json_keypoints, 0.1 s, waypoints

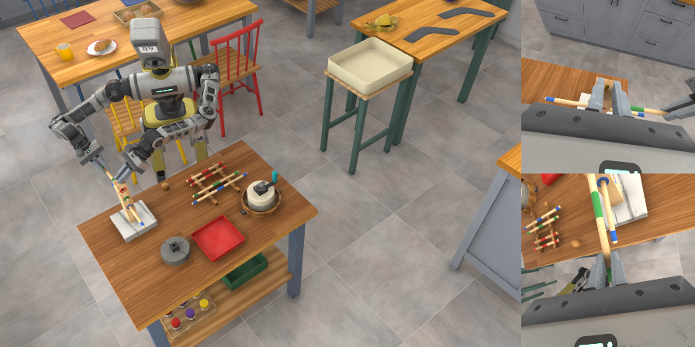R 414 -306 967, 35 44 -83, 38 -87 -31, 11. L 578 -228 1060, 33 -77 -54, -92 -39 0, 14. Base. Camera 1860 61 2349, -66 14 -73, 24 97 -3
{"right": {"points": [372.0, -358.9, 1066.3, 407.8, -292.6, 971.7, 419.4, -319.3, 962.2]}, "left": {"points": [538.3, -134.6, 1124.3, 562.2, -234.4, 1059.7, 593.9, -220.8, 1059.8]}, "base": [0.0, 0.0, 0.000]}

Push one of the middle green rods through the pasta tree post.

{"right": {"points": [444.8, -327.8, 1065.5, 483.0, -265.9, 969.5, 490.7, -283.4, 963.5]}, "left": {"points": [539.3, -136.4, 1116.1, 563.5, -234.4, 1049.0, 595.0, -220.5, 1048.9]}}
